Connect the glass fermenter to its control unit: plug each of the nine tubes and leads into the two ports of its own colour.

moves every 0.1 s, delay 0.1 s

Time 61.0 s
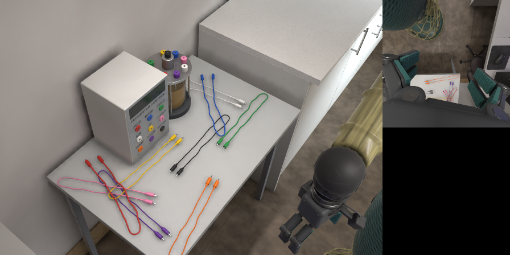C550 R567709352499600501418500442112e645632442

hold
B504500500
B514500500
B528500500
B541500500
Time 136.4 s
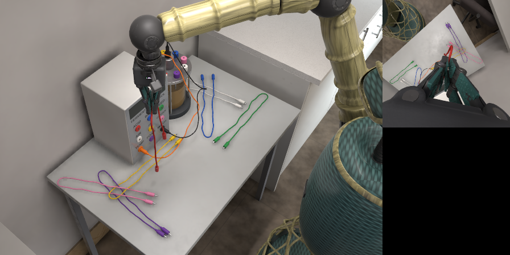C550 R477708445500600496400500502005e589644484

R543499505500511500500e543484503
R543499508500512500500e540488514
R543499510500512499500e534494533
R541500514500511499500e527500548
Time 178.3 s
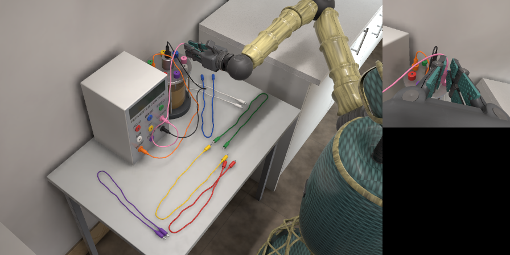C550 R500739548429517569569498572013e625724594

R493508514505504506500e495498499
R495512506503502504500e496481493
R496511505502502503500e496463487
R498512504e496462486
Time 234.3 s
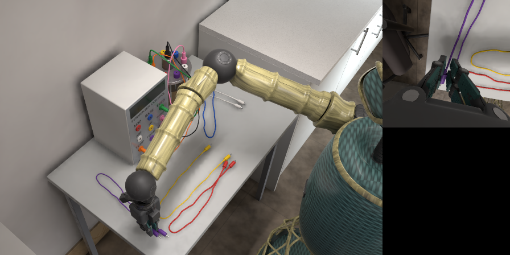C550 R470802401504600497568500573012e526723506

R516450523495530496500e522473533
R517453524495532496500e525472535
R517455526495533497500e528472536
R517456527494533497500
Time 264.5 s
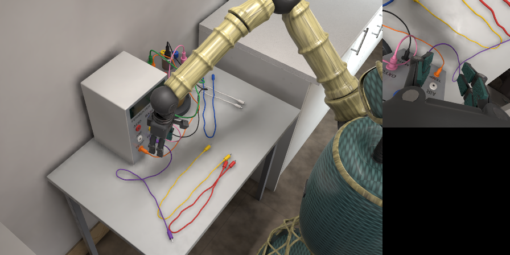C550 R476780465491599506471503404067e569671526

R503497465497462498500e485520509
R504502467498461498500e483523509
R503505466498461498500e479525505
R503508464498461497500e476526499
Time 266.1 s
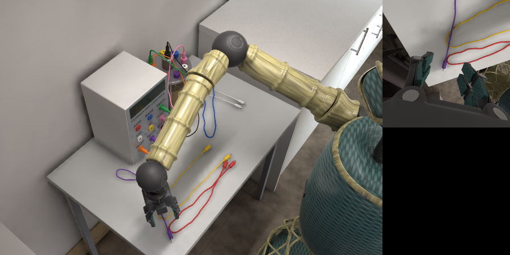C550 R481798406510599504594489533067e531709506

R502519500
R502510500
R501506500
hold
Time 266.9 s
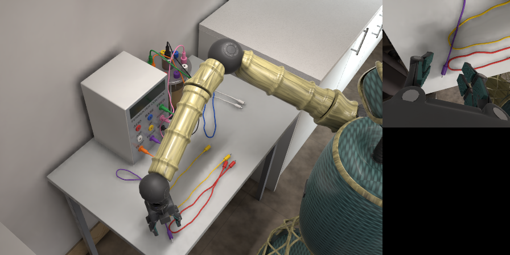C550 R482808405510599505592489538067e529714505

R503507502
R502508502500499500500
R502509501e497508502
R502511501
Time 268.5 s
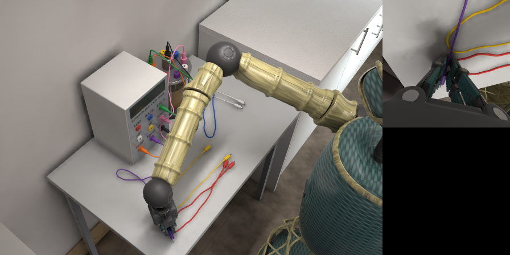C550 R484817406509599505592490539013e528717506

R505497490
R509494480
R512492473e497496481
R513491473e497496481
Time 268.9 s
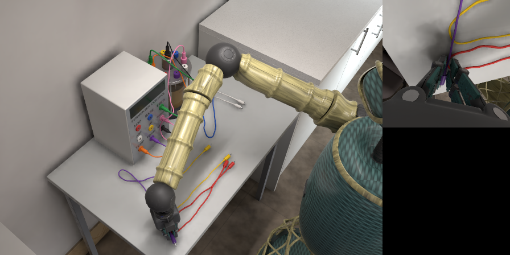C550 R486815401509599505592490539012e527716502

R512489486502500501500e501490486
R510485503505499502500e506482494
R509480522508499503500e511475503
R508478538511498503500e516469509
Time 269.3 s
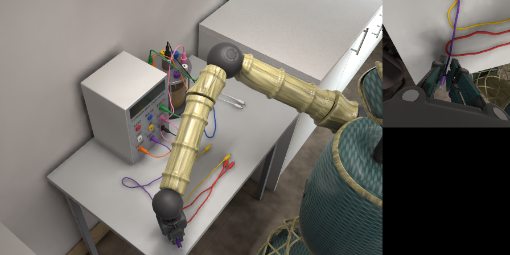C550 R491810398506599510591490539012e528711497

R508477549514498504500e520466513
R510477555516498505500e522465513
R513478557518498506500e524463512
R515479558518497506500e526464510
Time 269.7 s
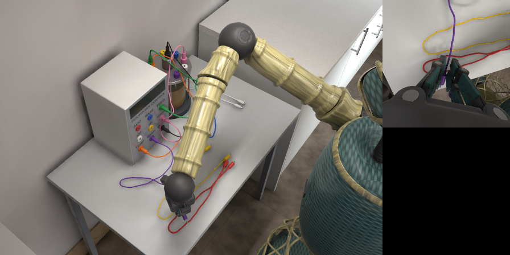C550 R496800419499595530591489540012e537697503

R516479558518497505500e527465509
R516478557518497505500e527467507
R514477557518498506500e528468507
R512475556518498507500e529470508
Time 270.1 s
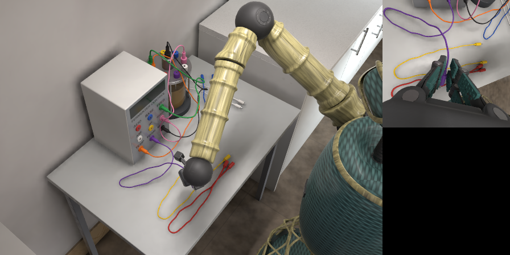C550 R503791444489584553590486541012e548682508

R510473556517498507500e530472508
R508471556517498506500e531473509
R506469555517498506500e532475509
R505468554517497507500e532476509
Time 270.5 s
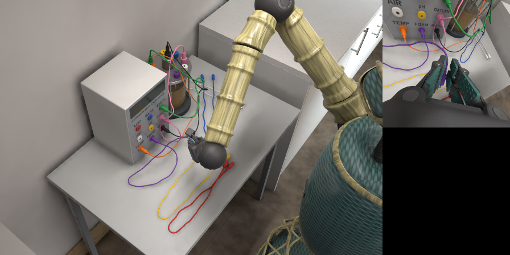C550 R507779468479567571590485540012e562670512

R504466553516497508500e533478509
R502465552516498508500e533479509
R501464552516498508500e532482508
R499464552516498508500e532484509
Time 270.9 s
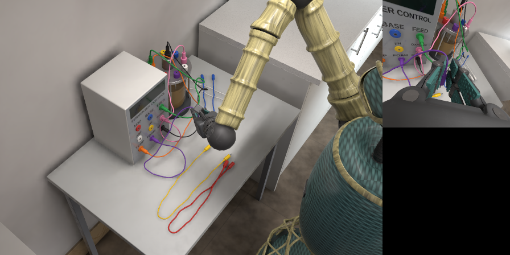C550 R508764491470546584591486540012e576660517

R498465552516498508500e530486509
R495467552515498508500e527489508
R490471547514498509500e519493507
R484477540513498510500e508498504
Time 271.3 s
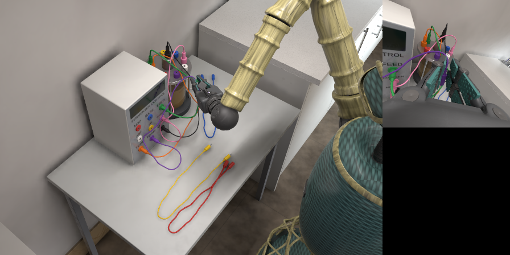C550 R507749514463523590591488540012e590654521

R473488531510497512500e492505500
R465499523507497512500e479511499
R466506523505497509500e479514503
R472507526502498506500e486513509
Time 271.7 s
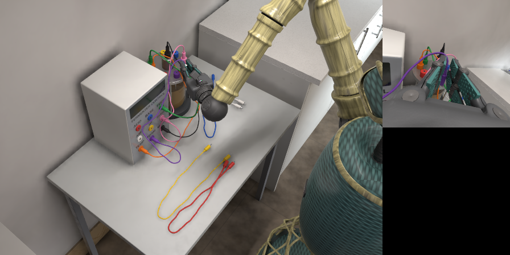C550 R495745526458504591591497542012e588655523

R482504523e494509510
R490503517e498505508
R495502509e499503505
R497500505e500502503
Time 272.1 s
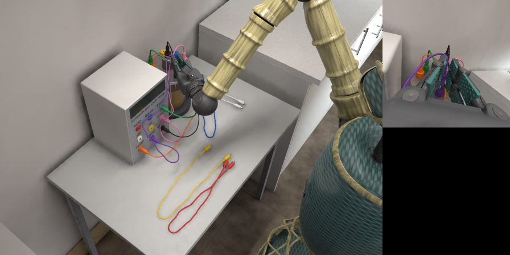C550 R489747535457502590590500543012e585659526

hold
hold
hold
hold
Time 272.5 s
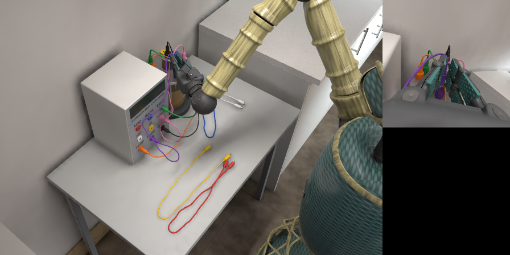C550 R488747536457502590590500543012e585660527

hold
R500500500
R500500500502500501500
R502500501505500503500
R503501501505500503500
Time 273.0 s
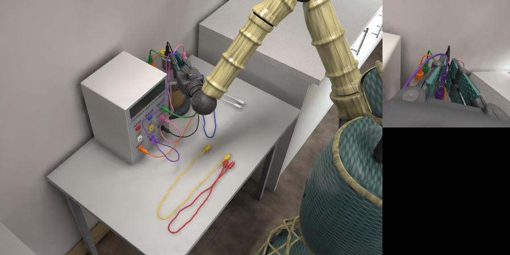C550 R488747536457500590590500543012e584660526

R503503500
R502504500
R501505500
R500505500
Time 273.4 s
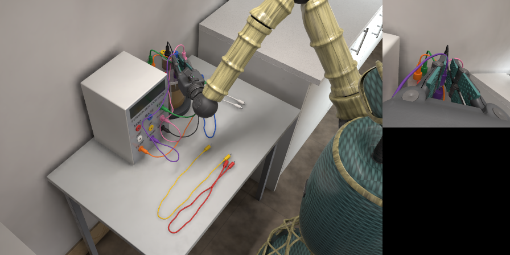C550 R489749537457496590590501543012e582660525

R500505500
R500504500
Re498503503
hold
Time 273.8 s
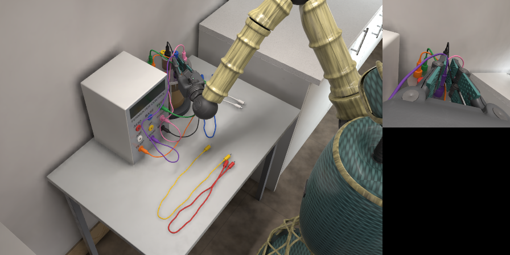C550 R489751537457496590590500543012e581661525

hold
hold
R500502500
R500505500
R500506500
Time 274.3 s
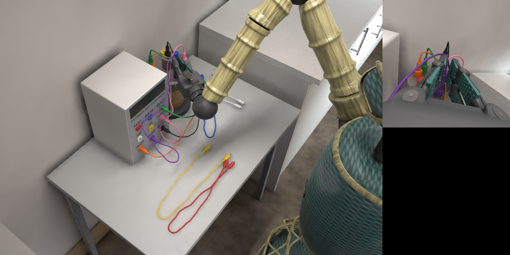C550 R489751537457496590590501543012e581661525

R499506500
R499507500500500500500
R499508500
R499509500
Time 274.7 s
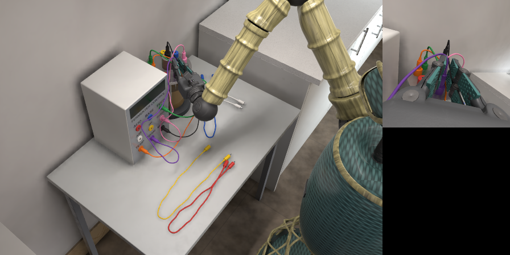C550 R489752537457495590590501543012e579662525

R499508500
R499510500
R499512501e495501494
Re496500494
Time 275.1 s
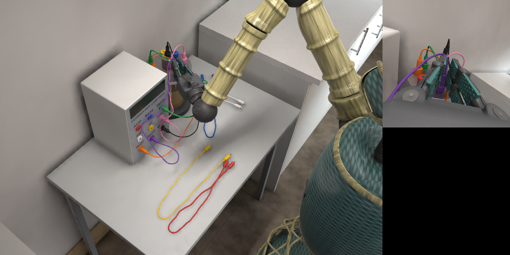C550 R489753536457493590590501543012e577663524

R499512500
hold
hold
hold
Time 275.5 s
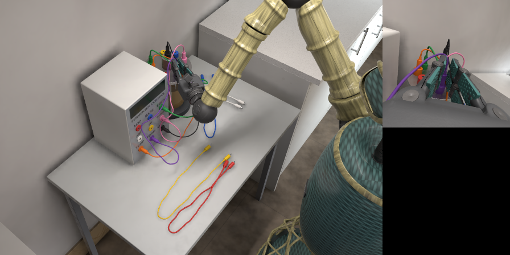C550 R489753536457492590590501543012e576662521

R499507501
R499502501
R499500500
R500498500498500499514
hold
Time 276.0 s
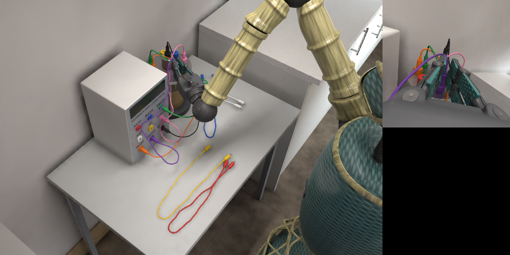C550 R489753537457494590590501543012e578661521

hold
hold
R499499500
hold
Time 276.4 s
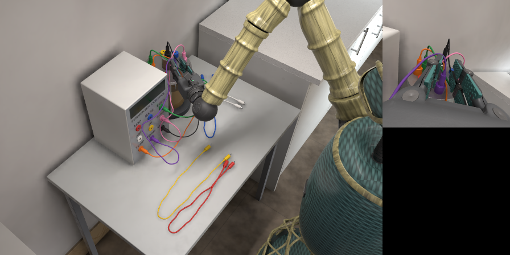C550 R489753537457496590590501543027e579661522

hold
hold
R505500489e500499498
R512499476e499495488
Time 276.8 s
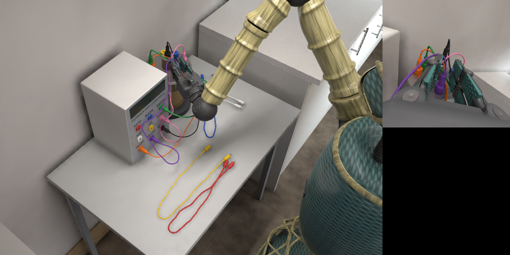C550 R489753536457496590590501543027e579661522

R519499465499502500500e498486464
R524500460496506499540e497485460
R527505465490517497500e495495480
R528511477484527496500e491506500
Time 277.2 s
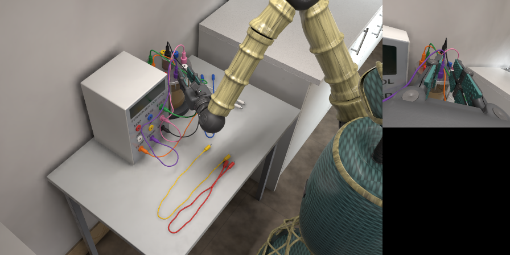C550 R498752521463500593593502537031e578656510

R525516485480532497500e489512510
R521515488479534499500e489510507
R516514488479536502500e489512509
R512514487479537505500e489516517
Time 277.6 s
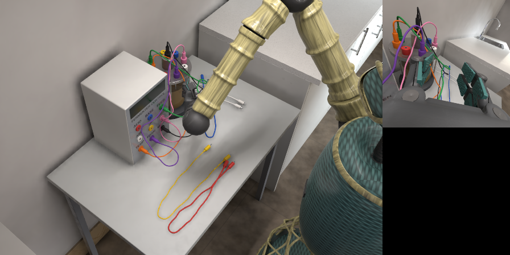C550 R508758515509529595599504490067e575659512

R508516488480538507500e490518523
R506515487482539510500e493516524
R504514486485539511500e497514523
R503513487487539512500e502512524
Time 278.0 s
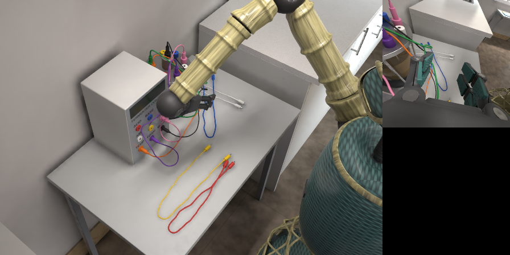C550 R512765509549556566578506437067e571666520

R503513488490540513500e507509525
R503511489492541513500e512505525
R502511489494541513500e517501524
R502511489496541514500e522498522
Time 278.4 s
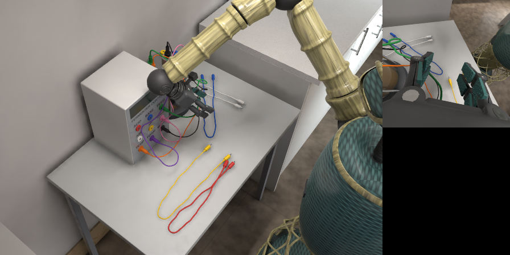C550 R513770504563574523529505404067e573669530

R501511489499541514500e526494520
R501510489500541513500e528491517
R499510489502541513500e530487511
R499511490504541512500e531484504
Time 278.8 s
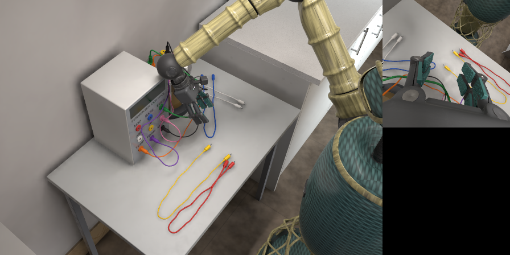C550 R514775499550586488468505405067e584667537

R500511490506541511500e529480495
R500511491508541510500e526476484
R499512491509541509500e521473472
R499512491510540508500e515471459
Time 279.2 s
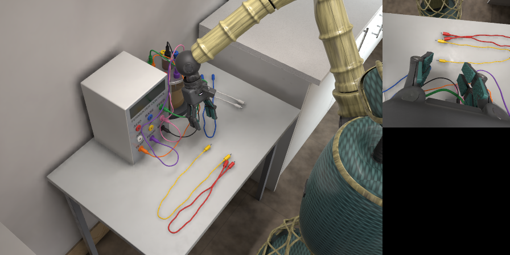C550 R514781494523594475419504442067e595658534

R500512491511540506500e508470446
R500513491512540504500e500473434
R500514492512539502500
R501515492512538500500e489487432
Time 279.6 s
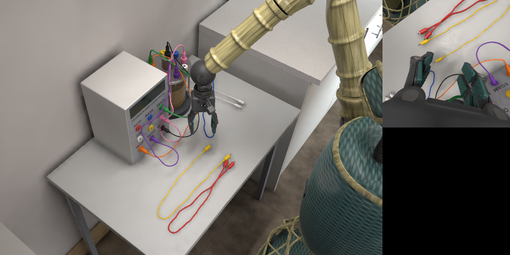C550 R514786491502599484400502499067e598646512

R501517492511537498500e484495441
R501520493510537497500e477501436
R502528495508530497500e471508442
R502535496506520497500e467515460
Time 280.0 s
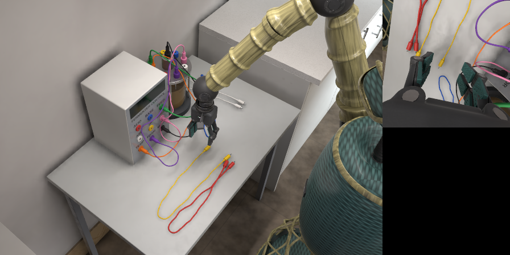C550 R514795488501600500415501553067e590643483

R501533499503511498500
R501524501
R501513500
R501507500
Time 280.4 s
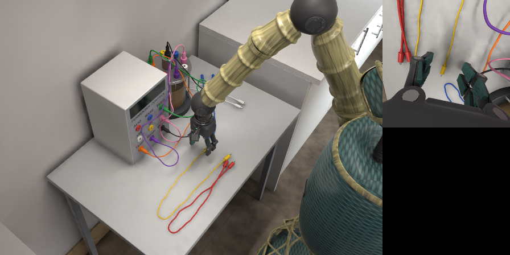C550 R515807487504600504423500564067e578649472

hold
R500501500
hold
hold
R500504500500500500460
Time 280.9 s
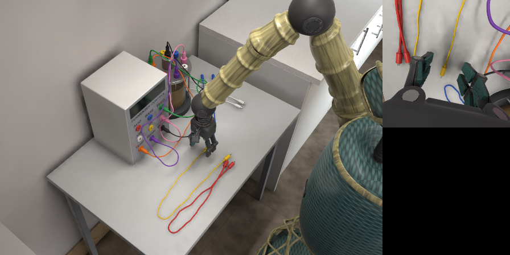C550 R515808487503600504423500564067e577650472

R500507500500501500460
R500509500500501500462
R500509500
R500510500
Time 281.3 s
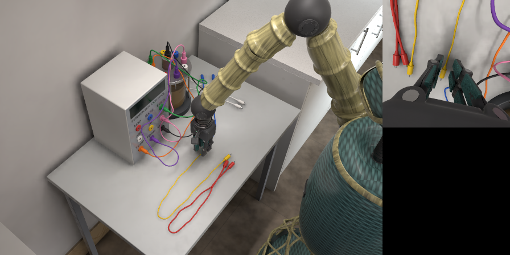C550 R515812487503600504424500565026e575651472

R500511500
R500511500
R500509500
R501506500
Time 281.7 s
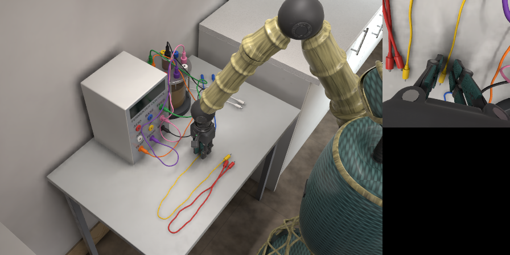C550 R515816487503600504424500565026e571654473

R501504500
hold
hold
R500502500501500500490
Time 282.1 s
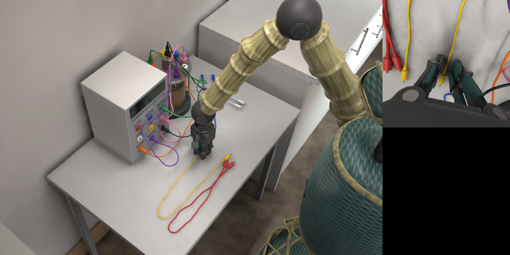C550 R515817487503600503424500565026e570654473

R500502500501500500490
R500502500500500500490
R500501501500500500486
hold
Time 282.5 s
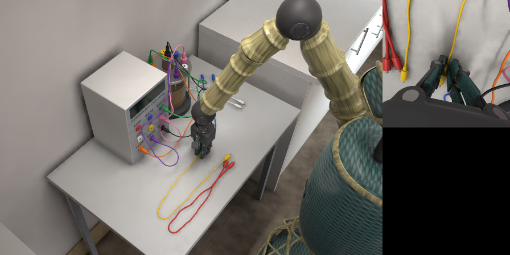C550 R515817487503600503424500565014e570654473

hold
hold
hold
R500489500
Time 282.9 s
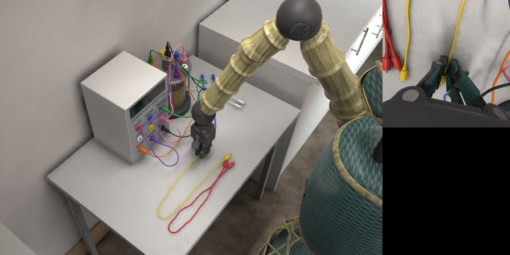C550 R515817487503600504424500565012e570654473

R499475499500499500500e520487501
R499462497500495500500
R498456496500490500500
R494461491500479500500
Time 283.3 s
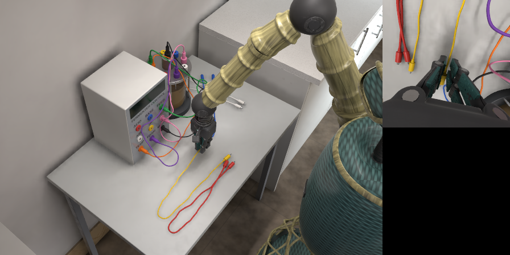C550 R515805487502600504420499561012e578650473

R491470486500468500500
R489478485500462499500e513494526
R488483485500460499500e507498531
R485487486500459500500e502502532
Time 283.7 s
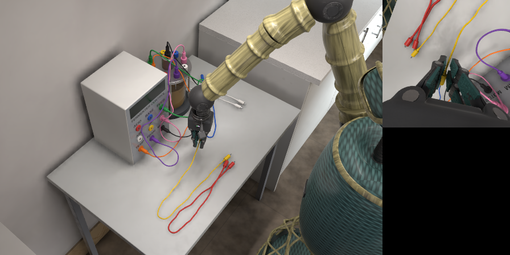C550 R510793481501600505401500516012e588644478

R483491487500459500500
R479494490500460500500
R475495494500460500500
R471496498499462500500e483517540
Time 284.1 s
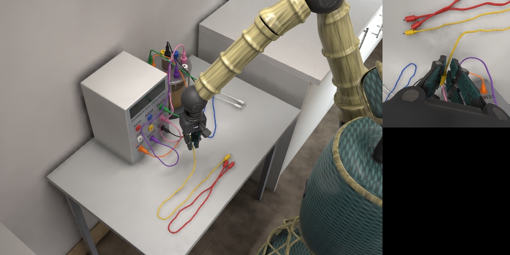C550 R502789476498600505410501456012e587646491

R468498502499465500500e481521540
R465499510500475500500e481521532
R465499516500486501500e482520523
R473499515500494501500e487513514
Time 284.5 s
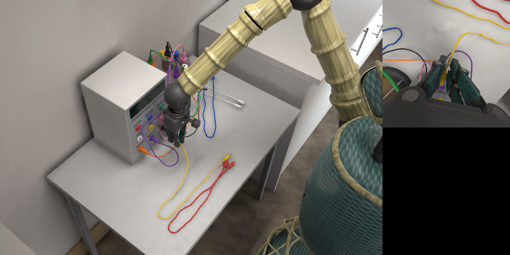C550 R487788479497600503439501421012e579655507

R483500511e492508506
R491500506
R495500503
hold
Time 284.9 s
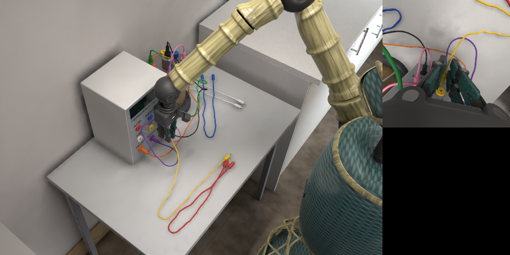C550 R481788484496600503441501419012e575659512

hold
hold
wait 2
R500500499
R499500498
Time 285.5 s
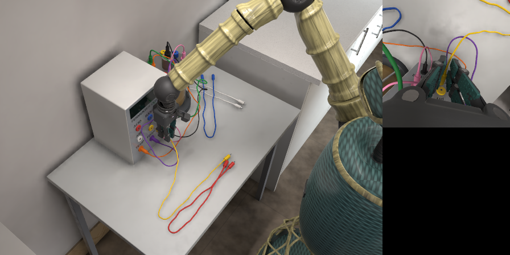C550 R480788484496600503441501419012e575659512

R497500498500499500500
R496500498
R496500499
R496499501
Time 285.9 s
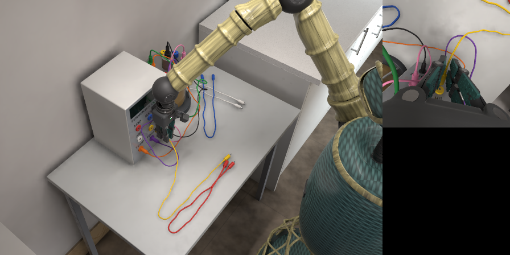C550 R479788483496600503442501419012e574660511

R495499502
R495500503
R496501503501500501500
R496500503
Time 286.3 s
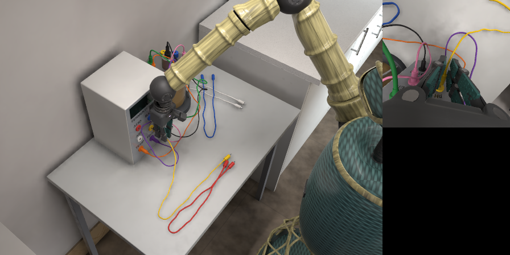C550 R477788484496600503442501419012e573661512

R496499503
R494499504
R494499504
R494499504
